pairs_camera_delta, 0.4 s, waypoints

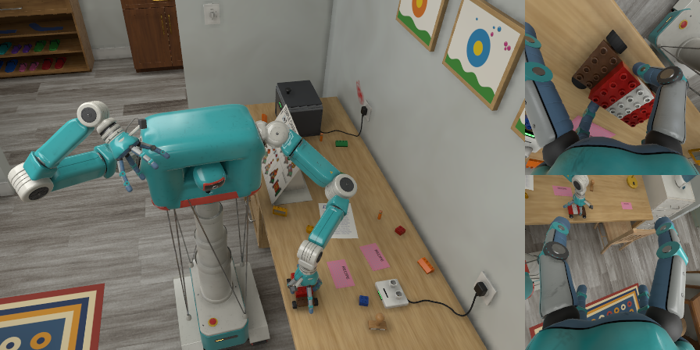R -324 -10 1215, 65 74 18, -59 64 -49, 126, tips 0 -73 123, 72 0 123, 0 72 123, -72 0 123. L 154 423 1579, -3 76 65, -99 8 -14, 66, tips 0 43 122, 97 0 107, 0 -36 123, -99 0 106. Base. Camera 1412, 1 -75 -67

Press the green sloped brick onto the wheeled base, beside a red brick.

R: position x=+0 y=+0 z=+0 | L: position x=+25 y=-109 z=-71 rotation rx=-0.5 ry=+2.4 rz=-1.0 grip=+25 thumb thumb_x=+0 thumb_y=+9 thumb_z=+1 index index_x=-2 index_y=+0 index_z=+2 middle middle_x=+0 middle_y=-15 middle_z=+0 ring ring_x=+3 ring_y=+0 ring_z=+2 | base forward=+0 left=+0 turn_left=+0.0
